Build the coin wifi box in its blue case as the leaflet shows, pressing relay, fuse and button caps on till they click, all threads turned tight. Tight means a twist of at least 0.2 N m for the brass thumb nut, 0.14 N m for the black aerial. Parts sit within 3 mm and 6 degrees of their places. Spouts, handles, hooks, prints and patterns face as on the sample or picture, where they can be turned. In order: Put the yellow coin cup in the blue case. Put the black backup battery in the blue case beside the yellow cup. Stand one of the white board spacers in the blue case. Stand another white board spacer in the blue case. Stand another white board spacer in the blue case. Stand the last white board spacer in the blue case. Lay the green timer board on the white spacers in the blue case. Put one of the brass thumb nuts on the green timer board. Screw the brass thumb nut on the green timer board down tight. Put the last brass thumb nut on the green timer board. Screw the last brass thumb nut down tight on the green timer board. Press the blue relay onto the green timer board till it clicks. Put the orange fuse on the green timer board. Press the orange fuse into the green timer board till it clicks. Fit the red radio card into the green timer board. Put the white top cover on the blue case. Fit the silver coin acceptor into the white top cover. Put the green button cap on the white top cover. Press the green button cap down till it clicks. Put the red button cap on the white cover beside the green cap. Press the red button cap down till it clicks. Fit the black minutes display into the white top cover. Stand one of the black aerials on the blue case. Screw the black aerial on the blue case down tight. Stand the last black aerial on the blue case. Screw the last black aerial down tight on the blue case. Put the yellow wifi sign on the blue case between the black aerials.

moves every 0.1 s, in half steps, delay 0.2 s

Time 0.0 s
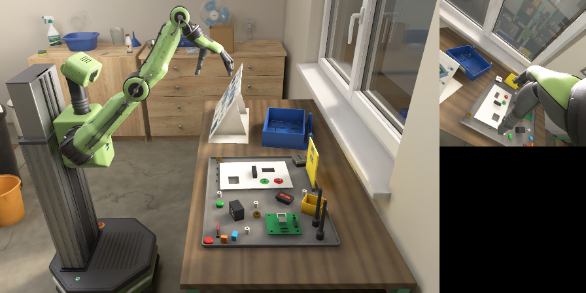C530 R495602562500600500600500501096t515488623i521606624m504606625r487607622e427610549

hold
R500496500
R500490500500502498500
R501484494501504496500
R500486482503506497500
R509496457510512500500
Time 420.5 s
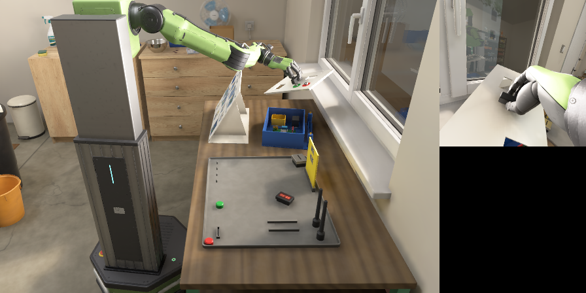C530 R586637646561579501555459428013t515532624i523560626m506560625r490543556e516598596

R499498498 B500500522
B500500511
R501498498 B506500503
B519500499
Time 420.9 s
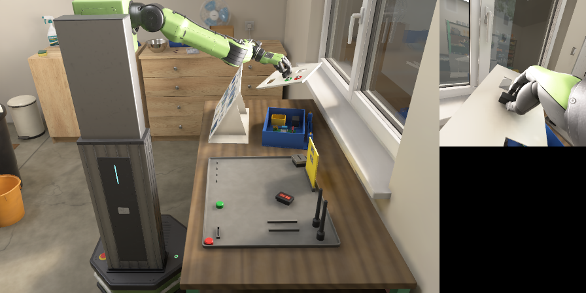C530 R579637665561579508562458434013t515532624i523560626m506560625r490543556e515597608

R499500502 B535500499
B548500500
B555500500
B555500500
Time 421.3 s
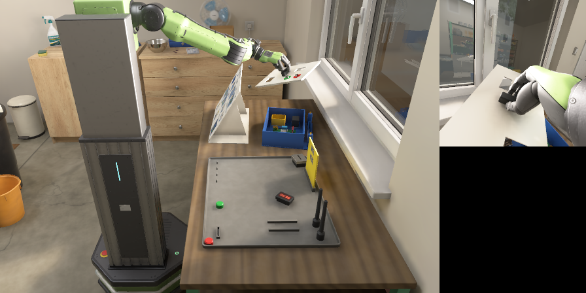C530 R579636671561579508563459434013t515532624i523560626m506560625r490543556e515597616

B548500500
B535500500
B519500499
B506500494
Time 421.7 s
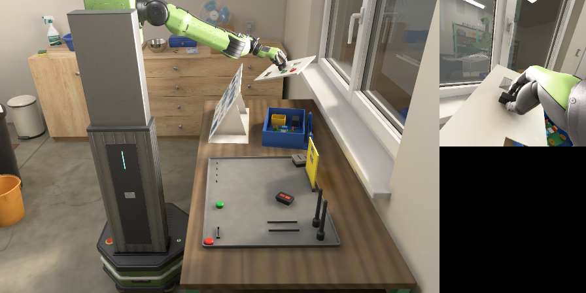C530 R579637696561579508563458434013t515532624i523560626m506560625r490543556e515597638

B499500481
R500496492 B499500462
R501498496 B500500446
B500500436
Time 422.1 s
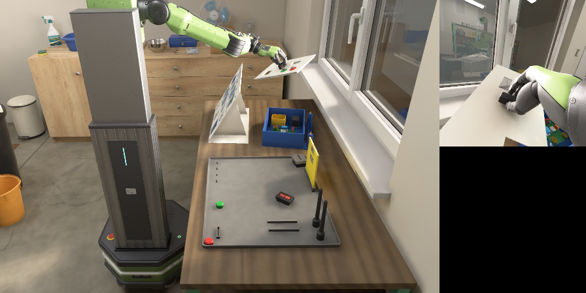C530 R581637697561579506561458433013t515532624i523560626m506560625r490543556e515597640

R500498500 B500500434
B500500438
B500500448
B500500464
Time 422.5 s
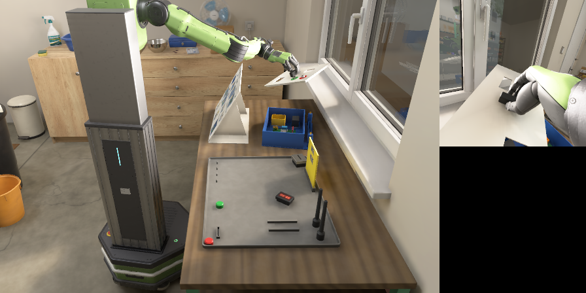C530 R591637663561579496549458423013t515532624i523560626m506560625r490543556e517597619

R497498504 B500500482
R497498507
hold
R497496502
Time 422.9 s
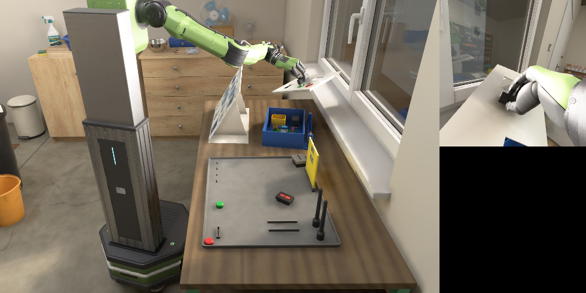C530 R595637640560579489540458418013t515532624i523560626m506560625r490543556e516597605

hold
hold
R503504493503506501500
R506512487505514501500
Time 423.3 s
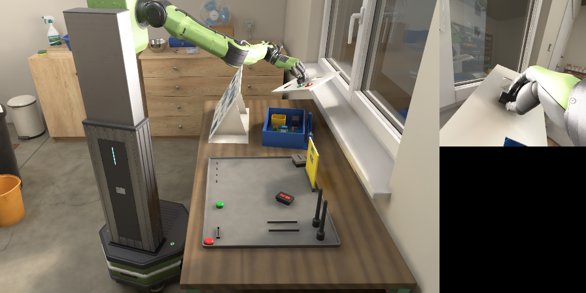C530 R594637641560579489540458418013t515532624i523560626m506560625r490543556e516597606

R509518483508518502500
R508522481511522503500
R506528480512526504500
R504536479513528506500
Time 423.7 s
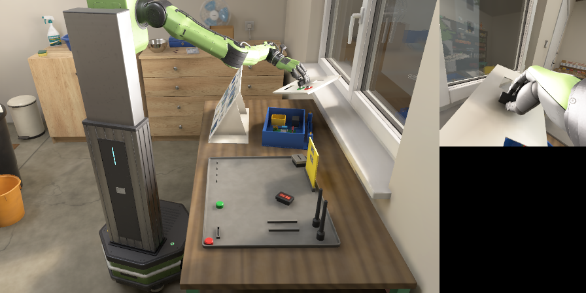C530 R596639639558580488534462414013t515532624i523560626m506560625r490543556e515599608

R499542482514528508500
R493548485514528508500
R485552490512528509500
R480556494513528511500
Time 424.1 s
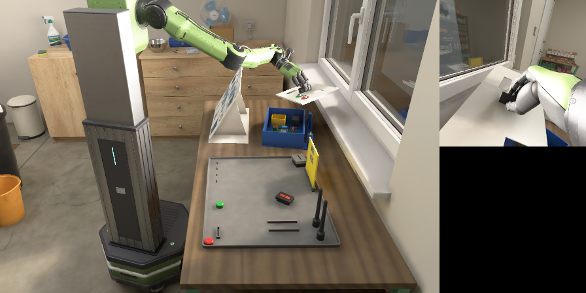C530 R597647634552584485518472406013t515532624i523560626m506560625r490543556e514604615

R472560500514530512500
R467562508513528513500
R461562517512526516500
R456560520512524516500
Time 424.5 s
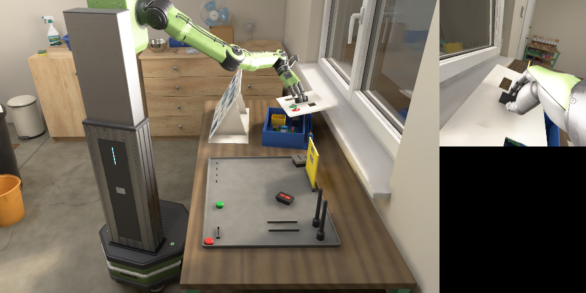C530 R593660633542589483499482402013t515532624i523560626m506560625r490543556e513607625

R453552523508522514500
R457544521507518512500
R465532519506512510500
R474520515504508507500
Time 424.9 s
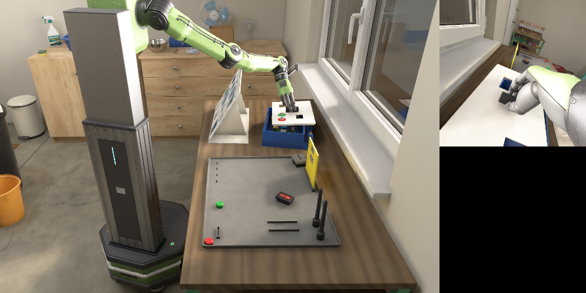C530 R583673637529595485483489402013t515532624i523560626m506560625r490543556e511608638

R486508508502504503500
R495502503
hold
hold
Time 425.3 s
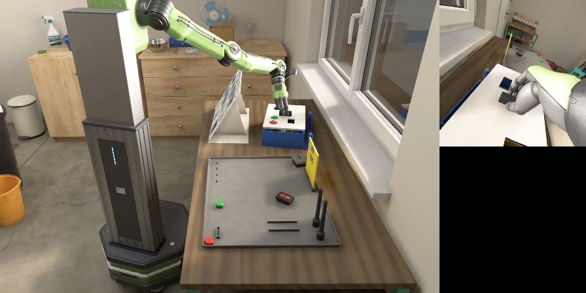C530 R578678640523596486477491403013t515532624i523560626m506560625r490543556e510608643

hold
hold
hold
hold
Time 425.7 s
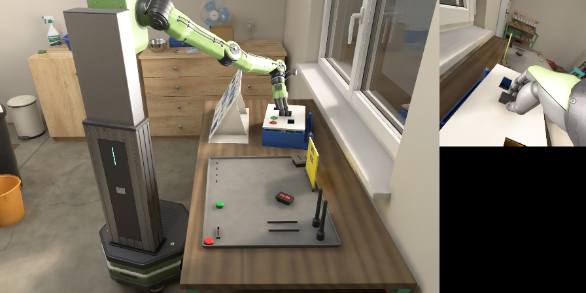C530 R578678640522596486477491403013t515532624i523560626m506560625r490543556e510608643

R500498500501500502500
R500498500503500505500
R501498502504500507500
R499500503505502504500
R498502501
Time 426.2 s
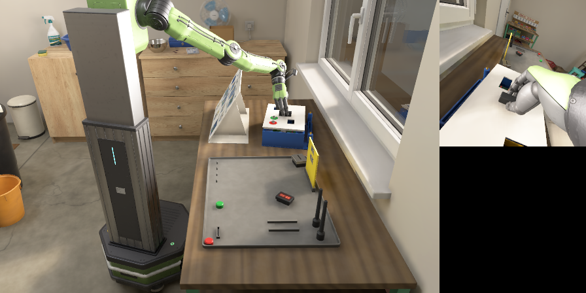C530 R578678640521597487477492403013t515532624i523560626m506560625r490543556e510607644

R497504499
R498504497
R499502494
R499500494
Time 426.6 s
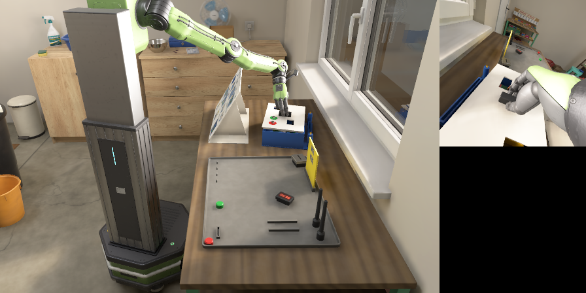C530 R577679640519598489476493403013t515532624i523560626m506560625r490543556e511605646

R499498494498500501500
R500498496500498500500
R503498498
R505498497502500499500
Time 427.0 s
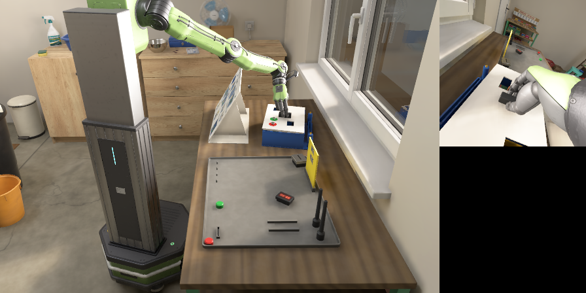C530 R577680639519598488476493403013t515532624i523560626m506560625r490543556e511605646

R505498497503500498500
R503500498501500497500
R501504497500500496500
R499506498499500494500
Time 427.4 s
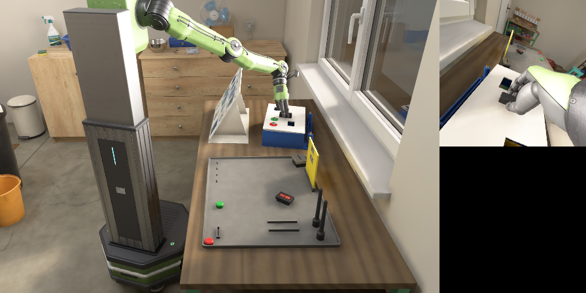C530 R578680639519598490477494403013t515532624i523560626m506560625r490543556e511604646

R500508500499500494500
R498506501
R498504501
R497502502
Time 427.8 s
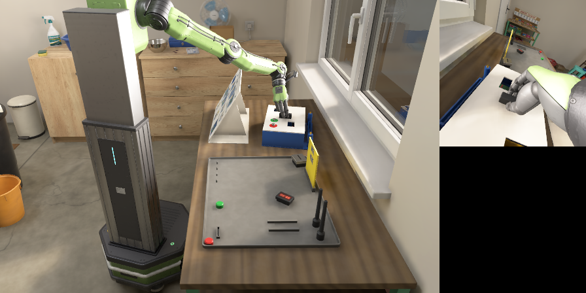C530 R578681639522597489477494403013t514532624i523560626m506560625r490543556e510606645

R497502502t503518494i499492497
hold
hold
hold
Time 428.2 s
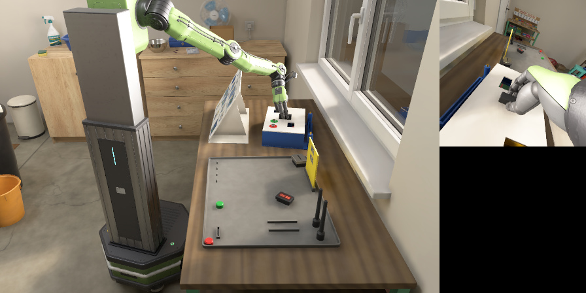C530 R578682639523597488476494403013t515532624i523560626m506560625r490543556e510607645

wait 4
R500500500t501509498i499496499m500496499
Rt500499500i500499500m500499500
Rt500498500i500502500m500501500
Rt500498500i500503500m500503500
Rt500497500i500504500m500504500
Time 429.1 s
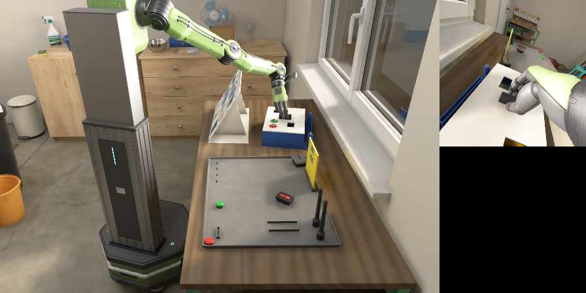C530 R577682639523597489477494403015t515530625i524561626m506561626r490543556e510607645

Rt500494500i500507500m500507500r500499502
R498500501t500496500r500499505
Rr500499506
Rr500499505
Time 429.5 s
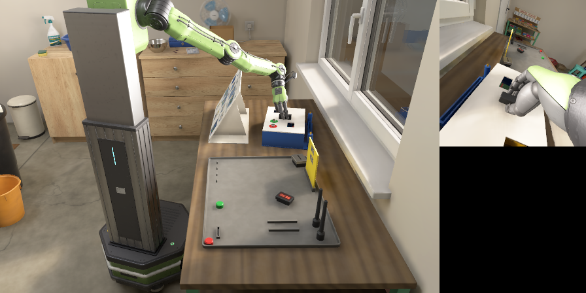C530 R578682639523597489477494403025t515526625i524566626m506567626r490543557e510607645

Rr500499505
Rr500499504
Rr500499503
hold
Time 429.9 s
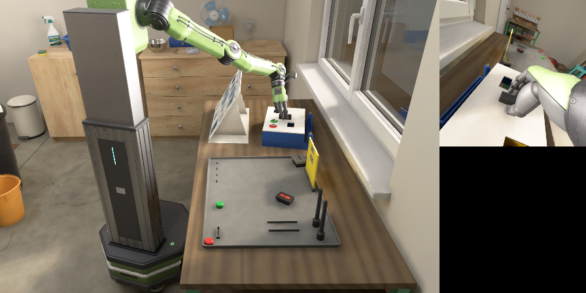C530 R578682639523597489477494403029t515525625i524569626m506569626r490541564e510607645

hold
R500478500496502500500
R503458498494504501500t500497500i500503500m500503500
R520452479493500500500t500489500i500511500m500511500
R534460456492494495500t500484500i500516500m500516500
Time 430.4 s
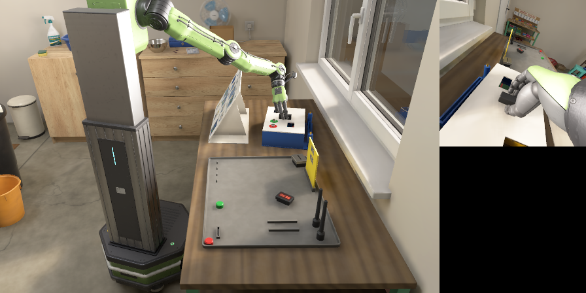C530 R577681639523597488476493403029t515525625i524569626m506569626r490540566e510607645

R549472433489486490500
R557484421489478486500
R562488416487474482500
R562488421487470482500
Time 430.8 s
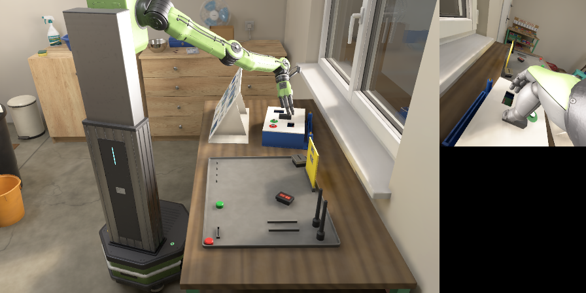C530 R584673631526595483480488403057t515511625i524583626m506583626r490540566e512606638

R559488427488468484500
R556486434487468487500
R552482443488466488500
R549482449487466489500
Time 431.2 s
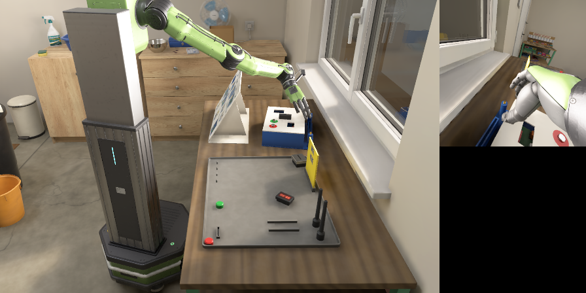C530 R598670614541589481498480402061t515508625i524585626m506585626r490540566e513607625

R543482455488466491500
R540480462489466493500
R538480470487464494500
R534480475488464496500
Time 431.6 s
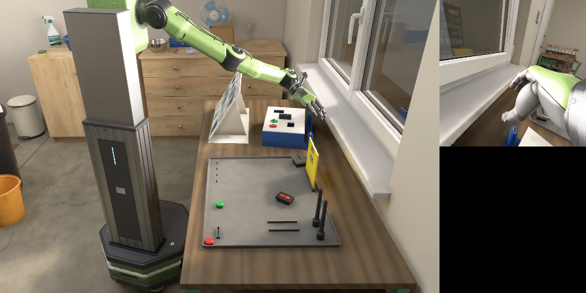C530 R609666603552584485520471406062t515508625i524585626m506585626r490540566e513605614

R528482481487466498500
R526482485488466500500
R522484489488464500500
R517486494488464503500
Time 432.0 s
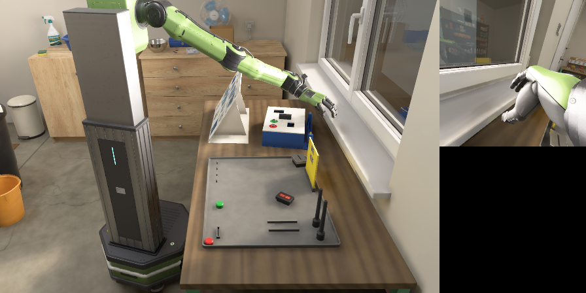C530 R616662598557582491542462418062t515508625i524585626m506585626r490540566e513602605

R512490497489464504500
R510490501490466506500
R507494503488466507500
R503494505489466509500
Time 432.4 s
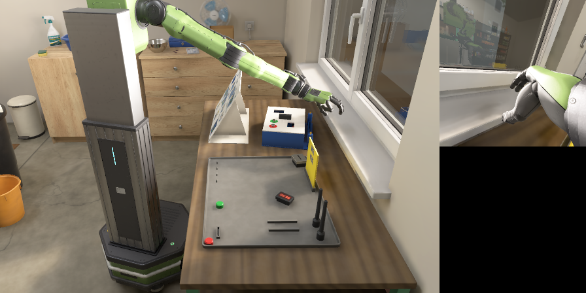C530 R620660597557582499562457435062t515508625i524585626m506585626r490540566e514597598

R497498507490466511500
R492500507488466512500
R488506507489466513500
R486506508489468513500
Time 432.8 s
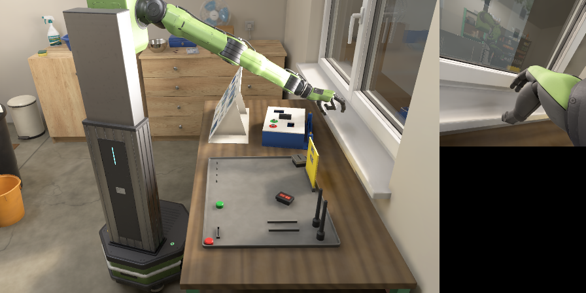C530 R621659598551586506579457456062t515508625i524585626m506585626r490540566e514592594

R482510509489468516500
R477512509489468516500
R472514508490468518500
R469514507490470518500
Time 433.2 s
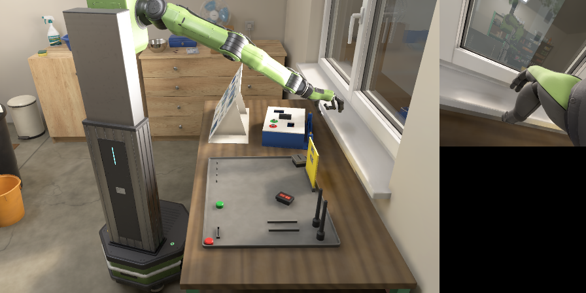C530 R617660600540591509591463480062t515508625i524585626m506585626r490540566e515587591

R465514505491470520500
R462516502492470521500
R458516500490470522500
R455516499490472522500
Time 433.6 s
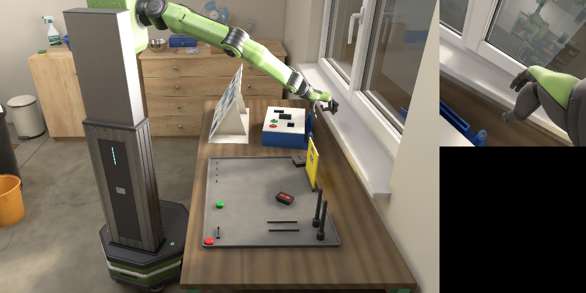C530 R611664601525596510597475504062t515508625i524585626m506585626r490540566e516582590

R451516497491474524500
R450514495492476526500
R452512494493478523500
R456512494494482520500
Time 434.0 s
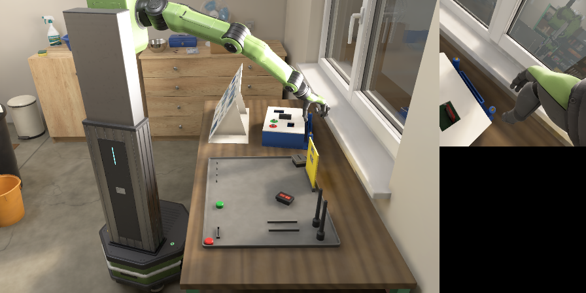C530 R601668601507600506596492525062t515508625i524585626m506585626r490540566e516578589

R465508493493486516500
R474504495496490512500
R485502498498494508500
hold
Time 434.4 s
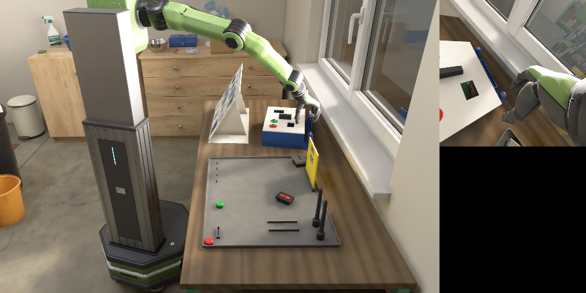C530 R591670599492600501592507538062t515508625i524585626m506585626r490540566e517575589

hold
hold
B500500495
B500500481
R501500497 B500500463
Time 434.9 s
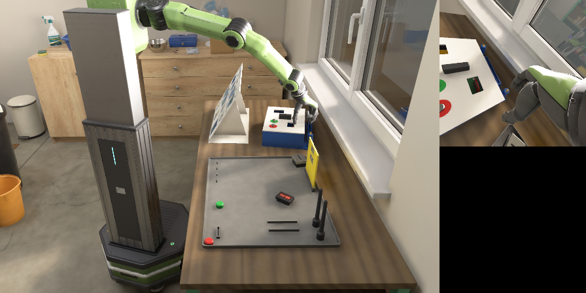C530 R589671599488599500591511540062t515508625i524585626m506585626r490540566e517575590

R499500494 B500500450
B500500450
B500500462
B500500482
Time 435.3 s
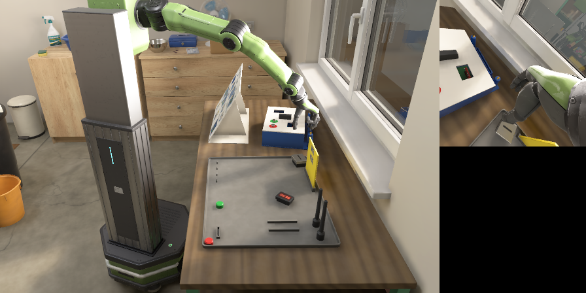C530 R586671581488599501594511532062t515508625i524585626m506585626r490540566e514575579

R501498507
R501498507
hold
hold
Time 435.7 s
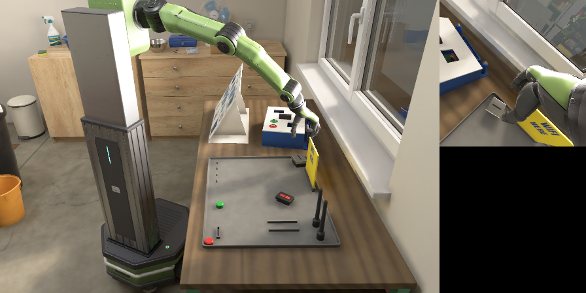C530 R583671567488599502596511525062t515508625i524585626m506585626r490540566e511575570

hold
hold
hold
R500502500
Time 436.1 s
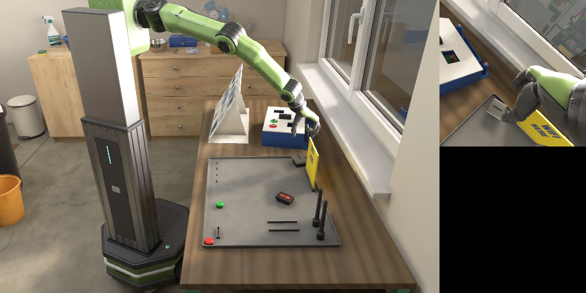C530 R583671568488599502596511525062t515508625i524585626m506585626r490540566e511575571

R500514500e500514500
R500532500e500532500
R500548500e500546500
R501556502e497550497
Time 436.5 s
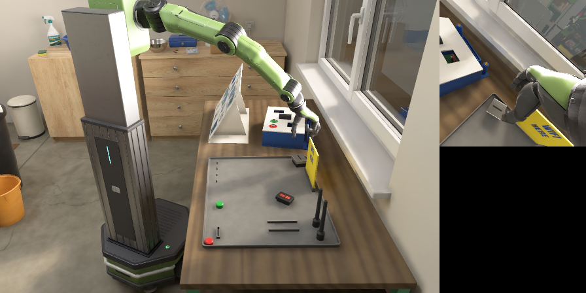C530 R583672568489599502596511525062t515508625i524585626m506585626r490540566e511576571

R501556502e497550497
R502550499e499548498
R503546497e500546500
R503540497e501544502
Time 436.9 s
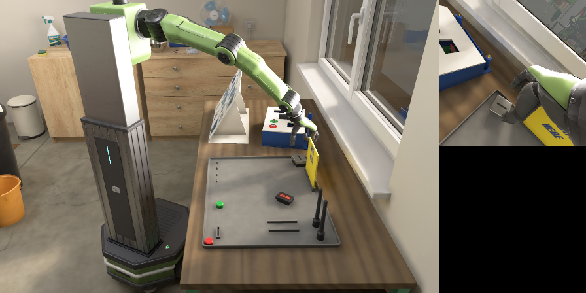C530 R583683569489599502596510525062t515508625i524585626m506585626r490540566e511586571

R503526500e503532503
hold
hold
hold
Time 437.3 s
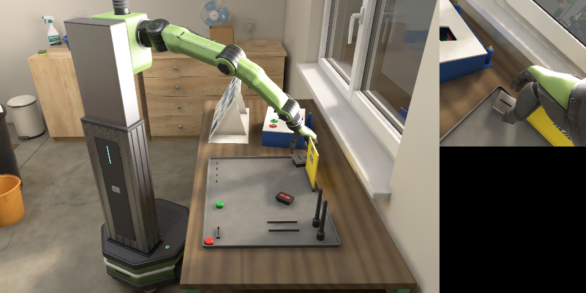C530 R583691568489599502596511525062t515508625i524585626m506585626r490540566e511595571

hold
hold
hold
hold
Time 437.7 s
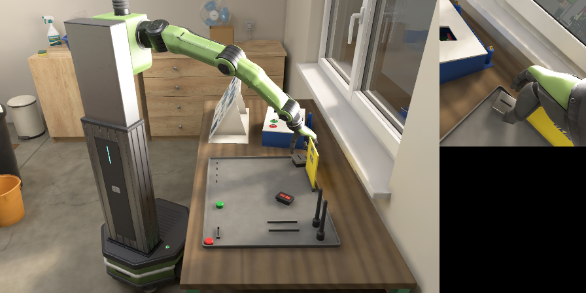C530 R583690568489599502596511525062t515508625i524585626m506585626r490540566e511595571

hold
R496512501502504496500
R493524501502508493500
R494528500499506490500
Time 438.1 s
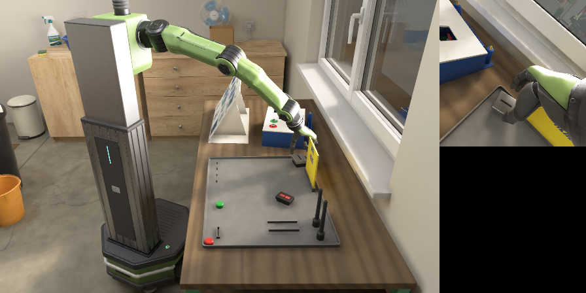C530 R583691568489599502596510525062t515508625i524585626m506585626r490540566e511595571

R497524500495504488500
R497522500494502490500
R496518501495500491500t500504500i500497500m500496500
R498512501m500495500
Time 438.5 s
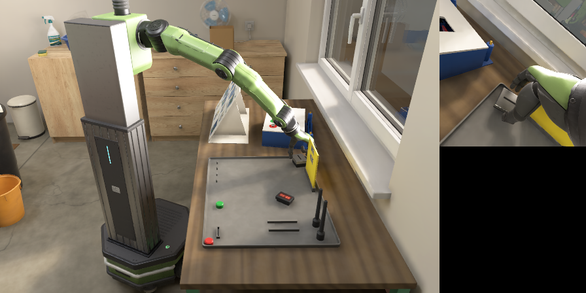C530 R583696568496600501598504521062t515508625i524585626m506585626r490540566e508598568

Rt500504500i500496500m500495500
Rt500504500i500496500m500494500
Ri500496500m500494500
Rt500504500i500495500m500494500
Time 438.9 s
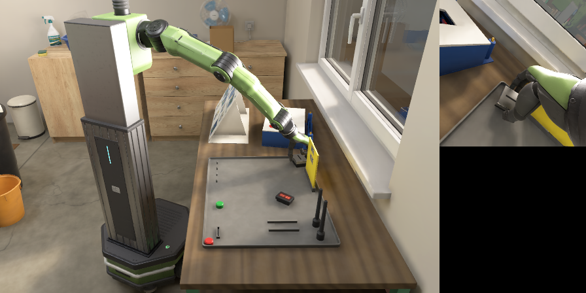C530 R582698568499600500598501521053t515512625i524582626m506580626r490540566e507600567

Rt500504500i500494500m500500499
Rt500499499i500494499
Rt500501499i500498499m500498499
R500498500t501510499i499495499m500493499r500500499
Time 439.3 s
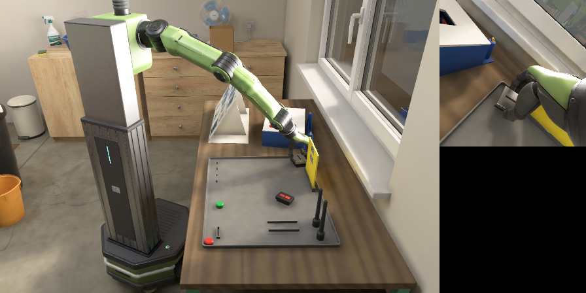C530 R582698568499600500598501521047t515514625i524576626m506577626r490540566e507600567

R500490500t502520497i499493499m500490498r500500497e500492500
R500474500t502524496i499490498m500489497e500476500
R500456500r500500497e501460502
R497444500i499489498m499488497r500500497e505448503
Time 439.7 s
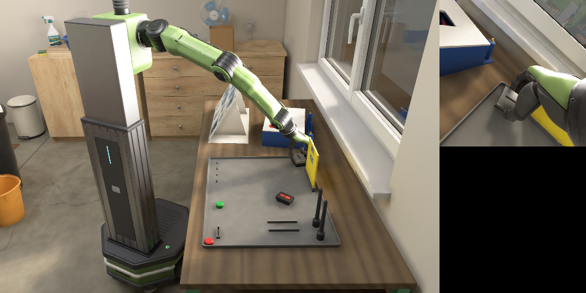C530 R583697568499600500598501521045t515515624i524575625m506575625r490540564e507600567

R497442500e505446503
R497444500t501523496r500501497e503450503
R496450501e500454500
R496460501m500489497r500501497e495462497
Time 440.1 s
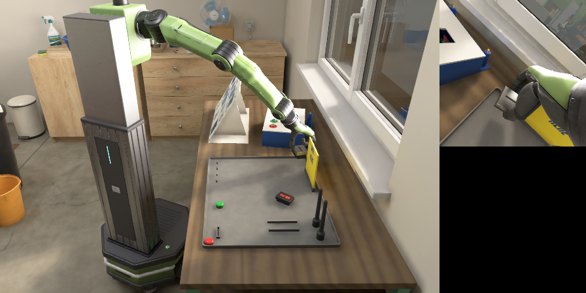C530 R583686568498600500598502521044t515515624i524575625m506574625r490540561e508590568

R496478501e493480495
hold
Rr500501498
hold
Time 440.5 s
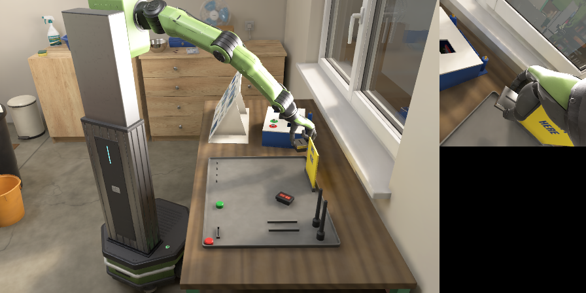C530 R582680568499600500598501521044t515515624i524575625m506575625r490542557e507582567

hold
R503482500501498504500
R504468499503496510500
R509458498506492513500
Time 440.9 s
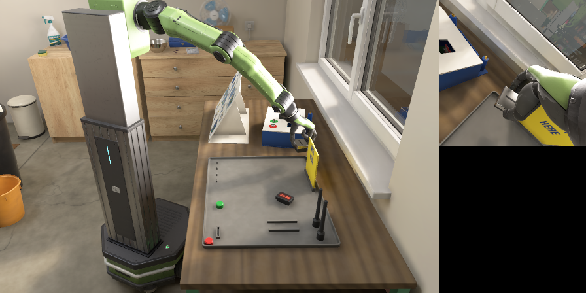C530 R582680568499600500598501521044t515515624i524575625m506575625r490543556e507582567

R510452497507488512500
R509444498507480512500
R500442500509476511500
R491452502508470509500
